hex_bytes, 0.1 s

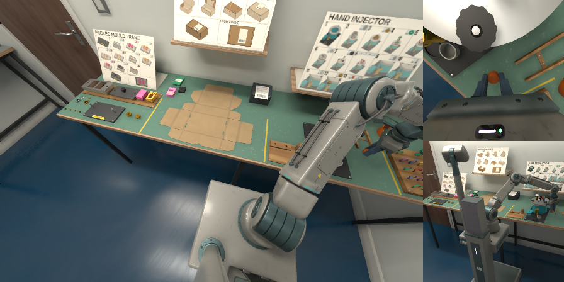R 717 571 303, 0 100 0, 71 0 71, 25. Base. Camera 635, 0 85 53, 100 0 0

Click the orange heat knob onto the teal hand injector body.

8497C76F27FA7FE839DCF800800800
